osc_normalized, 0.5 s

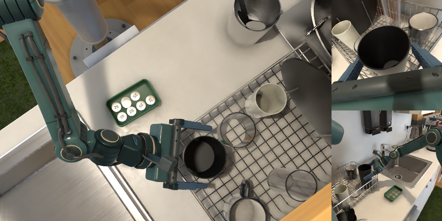R 413 435 1034, -6 86 -50, 100 7 0, 110. Camera 417 360 1826, -11 -2 -99, -16 99 0

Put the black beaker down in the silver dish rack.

[0.032, -0.433, 0.340, 0.000, 0.000, 0.000, -0.99]
